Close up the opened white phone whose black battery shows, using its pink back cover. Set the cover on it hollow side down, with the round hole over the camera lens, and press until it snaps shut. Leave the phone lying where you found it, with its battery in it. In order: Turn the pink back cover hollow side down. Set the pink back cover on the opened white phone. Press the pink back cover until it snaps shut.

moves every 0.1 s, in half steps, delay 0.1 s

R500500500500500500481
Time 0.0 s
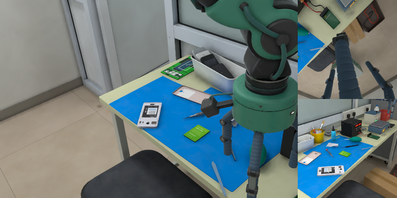C534 R539622359500600500561500421128e436471363

R497502518498496499500
R492508546494490500500
R487516579489484499500
R485522602487480498500
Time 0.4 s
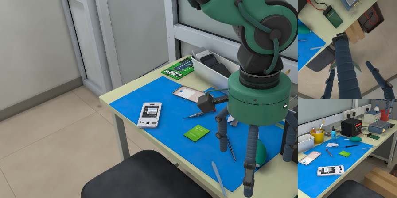C534 R537624369501600495567496425121e436471369

R482522613486478496500
R481522616486476496500
R481524616486476496500
R483526617486476496500
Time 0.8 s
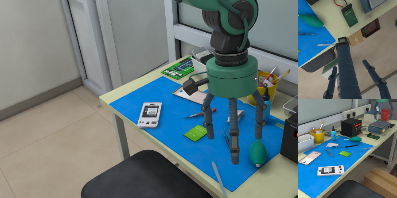C534 R533630397506598483580485441109e435473386

R483526615487476498500
R482526613487476498500
R481526616489476497500
R481526618488476495500
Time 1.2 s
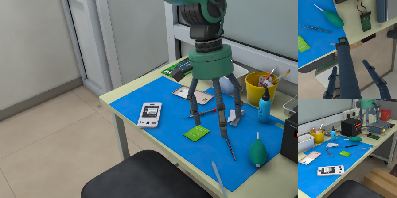C534 R530635420511596475588479457109e434478403

R485524615486476496500
R483528615487476498500
R483528615487476498500
R483528615486476496500
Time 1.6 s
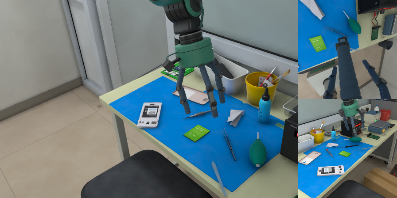C534 R526641445519593467593473476109e432486421

R483528617488476495500
R482530613488476495500
R482530613486476496500
R483532615487476498500
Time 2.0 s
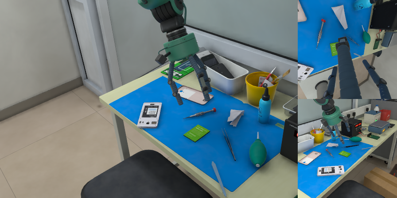C534 R523648471528588461595468497109e429497439

R485532615487476498500
R485532615486474496500
R483536615488474495500
R482538613488476495500
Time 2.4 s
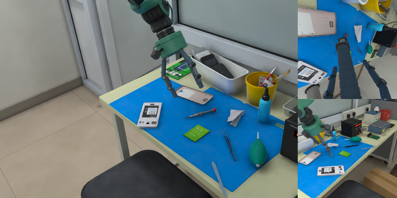C534 R519655496537583458593467518109e425511455

R484538613488476495500
R484544611486476496500
R488540591489480497500
R492536567493486498500
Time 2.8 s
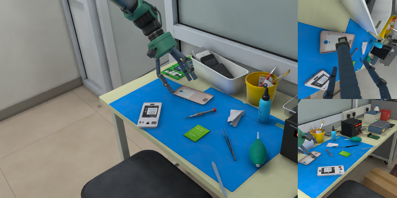C534 R516664519546577456588468536109e421530470

R496522537498492499500
R498510513
hold
hold
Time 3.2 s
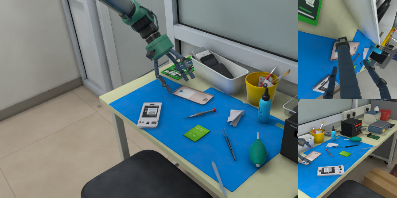C534 R515667524548577457586468539109e420535473

hold
R502508501
R503516503
R501520502
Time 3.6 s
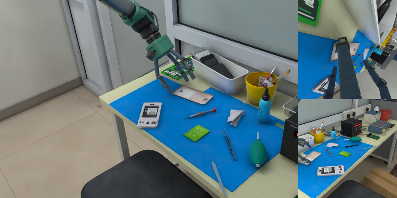C534 R516669525548577457586468539109e420537473

R501514502
R500510500
R500510500
hold
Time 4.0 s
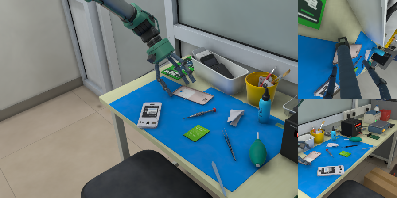C534 R516672525548577457586468539109e420539474

hold
hold
R500500500502500499477
hold
hold
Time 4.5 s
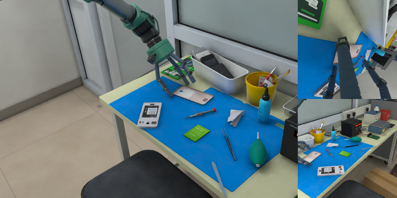C534 R516672525548577457586468539109e420539473

hold
hold
hold
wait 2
R499472496501504496500
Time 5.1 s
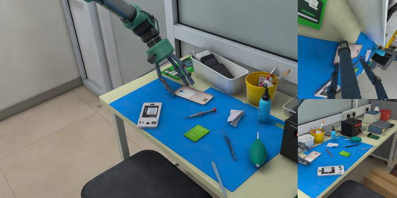C534 R515672525548577457586468539089e420539473

R498438494506512490500
R493402491515526479500
R490390486520540469500
R487398483526548461500
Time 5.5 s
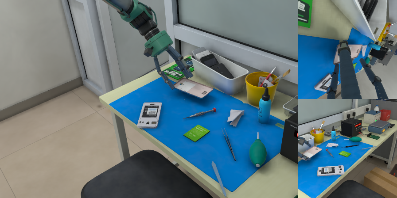C534 R515657523550575456586456524089e417525471

R485414483532552458500
R483438484533554455500
R484454488532554453500
R485474490534552453500
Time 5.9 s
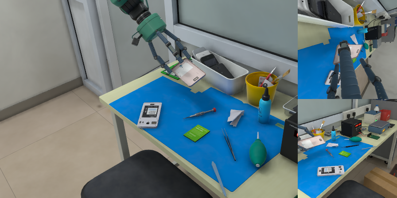C534 R511640520556568453567429478089e411515468

R487484489536550452500
R489494491538548452500
R490504494538546452500
R491514496540544449500
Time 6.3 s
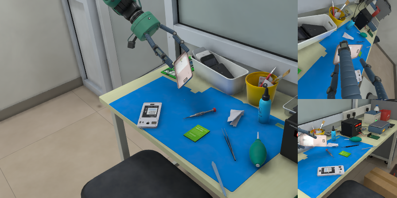C534 R509637518561561449524424439089e408517469

R493518498542542449500
R495522497542540449500
R498520499542538449500
R500526500543536448500
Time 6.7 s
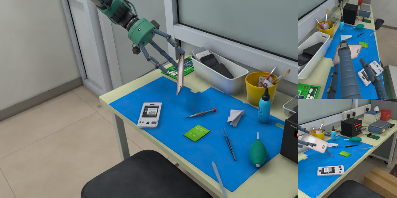C534 R507642517566552446475448418089e406525471

R502526501545534448500
R505526503547534447500
R507528504547532447500
R509526502547530447500
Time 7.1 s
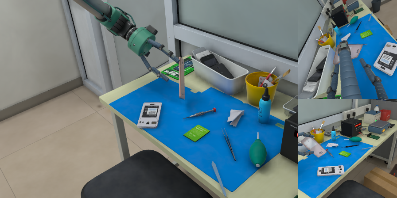C534 R508647518571544444440494420089e405537473

R509524502545528448500
R509518502539522456500
R509512502530514467500
R504504499515506481500
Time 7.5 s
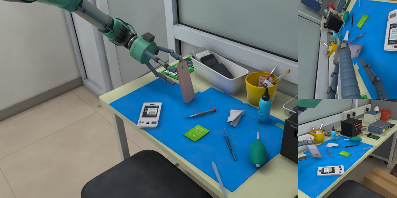C534 R510653518574535443433544440089e405547474

R500500500505502495500
R500500500
hold
R498500501
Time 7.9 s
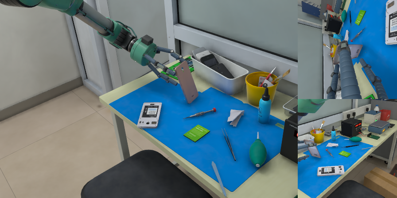C534 R510653518575534443434547442089e405548474

R486502510501500502500
R472508520504500505500
R459512530516500518500
R450514537526500534500
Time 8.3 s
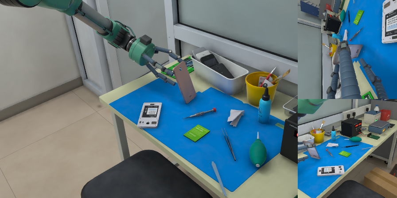C534 R506654521573538444432546443089e403545475

R448516538531500543500
R450524537533500545500
R454526534533500545500
R457528531534500546500
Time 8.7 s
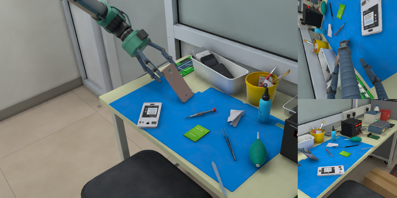C534 R494659531555572458419535453089e402531471

R462532527534500546500
R469534523534502546500
R474538520534502546500
R479538514533500545500
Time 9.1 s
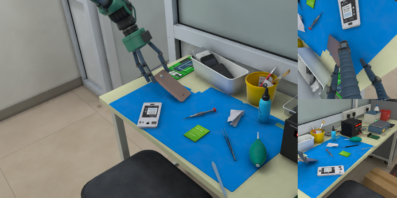C534 R487667536527594478410517460089e409524465

R486538510533500545500
R492536509533500543500
R499532504529500535500
R500522500520500526514
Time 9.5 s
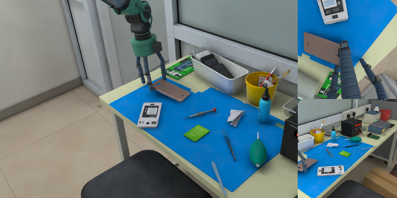C534 R484674538499600500408499461089e419525459

R500512500510500514500
R500504500
R500498500502502501500
hold
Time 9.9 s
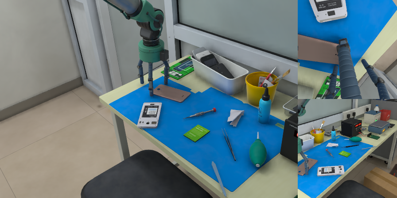C534 R484676538493600505408496461103e422526457

hold
hold
hold
R505490495500494500524
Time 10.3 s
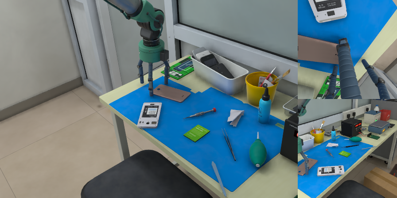C534 R484676538493600505408496462103e422526457

R513482486499486498500
R531486468498470494500
R547496451496454493500
R554502441496446493500
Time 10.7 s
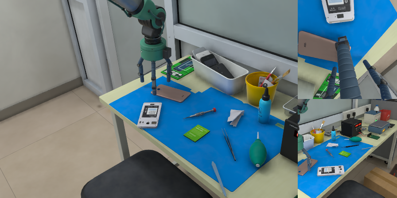C534 R491674532496600503418498442127e424524454

R553502443498446492500
R536508459498460492500
R523516477496478495500
R510516491498490499500
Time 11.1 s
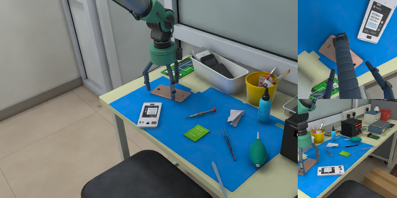C534 R499675523499600501438500421127e427524450

R504514499500498500476
hold
R498502501
hold
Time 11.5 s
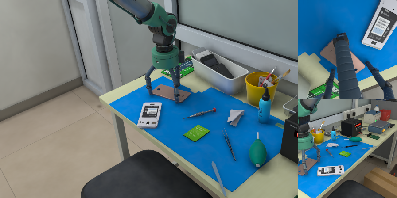C534 R500678522500600500440500420105e428526451

hold
hold
R500500500500500500497
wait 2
R499474498
R499452496500492500500
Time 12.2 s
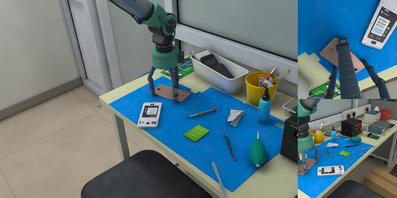C534 R499677522500600500440500420105e427524450

R493454483500466500500
R484480467500440500500
R480494458500428500500
R482496457500424500500
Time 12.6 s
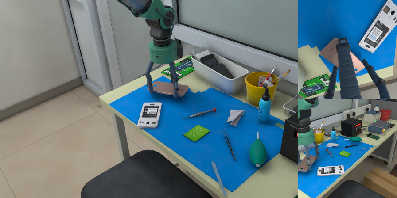C534 R497670517500600500468501405105e425516446

R482500459498424501500
R482500457498424501500
R482498457500426500500
R482498457500424500500
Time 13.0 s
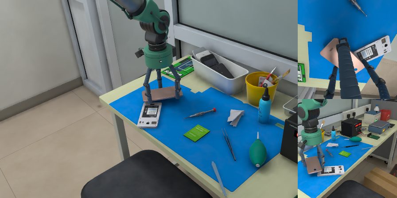C534 R493670507500600501533500406105e423510442

R480500460498424501500
R483498461498426501500
R482500457498426501500
R482500457498424501500
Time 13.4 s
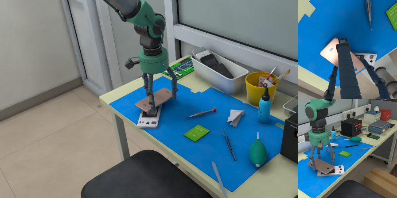C534 R489670498501600500579500439105e421505437

R482500459498424501500
R483504463501430502500
R489514474501456502500
R495520489498482501500
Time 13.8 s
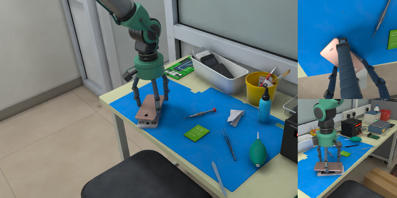C534 R485671490500600501598500483105e421502434

R499518498
R500508500
hold
hold
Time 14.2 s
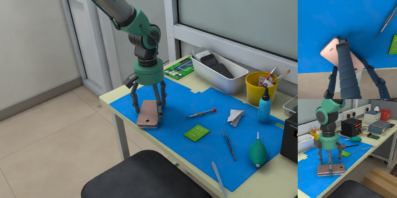C534 R485674490500600500599500485105e421504435

R499504502
R499506504500498500500
R499508504
R500506500
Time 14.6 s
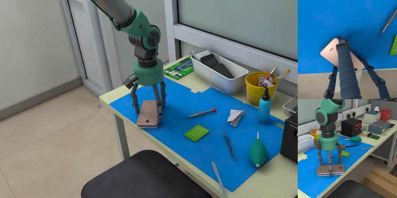C534 R485675491500600500599500486105e421505435

R499508498
R500508500
R500506500
Re492506494
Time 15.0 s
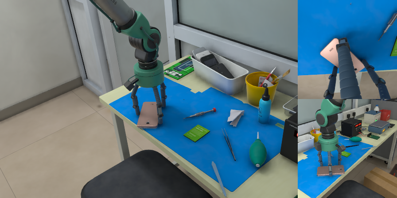C534 R485676491500600500599500486105e422506436

hold
hold
R500502500500500500510
hold
hold
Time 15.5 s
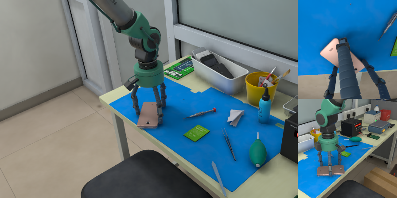C534 R485676491500600500599500486107e422506435

hold
R500496500
R500482500
R498468501502500499460
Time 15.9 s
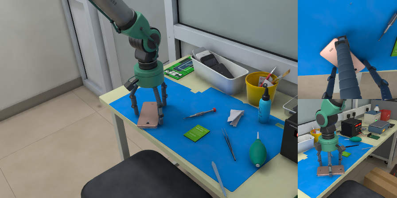C534 R485675490500600500599500486115e421506435

R496472499500500500460
R491484498500500500460
R490496501
R490498501
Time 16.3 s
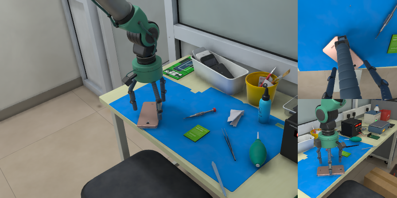C534 R483671490500600500599500486106e419502434

R492502502500500500460
R494502502500500500462
R498504501
R500508500
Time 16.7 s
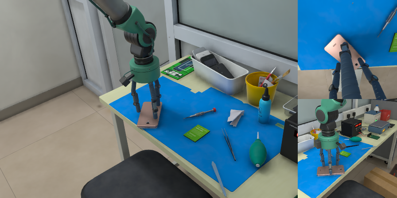C534 R482672491500600500599500486065e419502434

R499510498
R500512500
R500516500
R500522500
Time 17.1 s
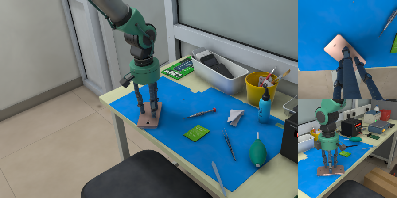C534 R482673491500600500599500486044e419503435

R500528500
R500532500
R500534500
hold
hold
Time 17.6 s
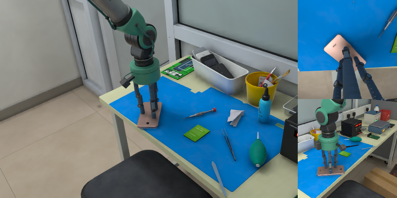C534 R482673491500600500599500486044e420504435

R500512500
R500488500500500500540
R500458500500500500540
R500432500502500499540
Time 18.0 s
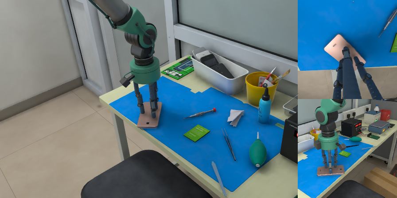C534 R482670491500600500599500486044e418501434

R500426500500500500540
R499432498498500501540
R500446500500500500540
R500462500500500500540
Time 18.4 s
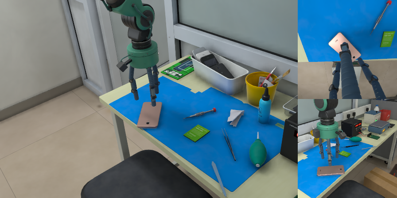C534 R482654491500600501599500486084e414491430

R500482500498500501540
R501494502498500501540
R500500500500500500528
hold
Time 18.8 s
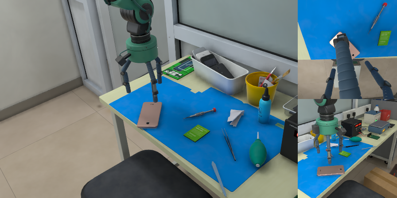C534 R482653491500600500599500486128e413490430

hold
hold
hold
hold
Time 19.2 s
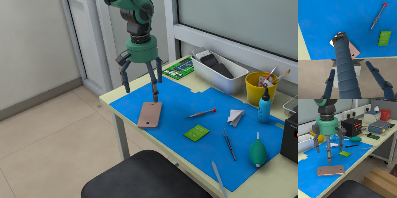C534 R482653491500600500599500486128e413490430

hold
hold
hold
hold
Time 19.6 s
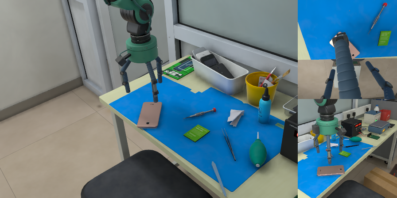C534 R482653491500600500599500486128e413490430

done
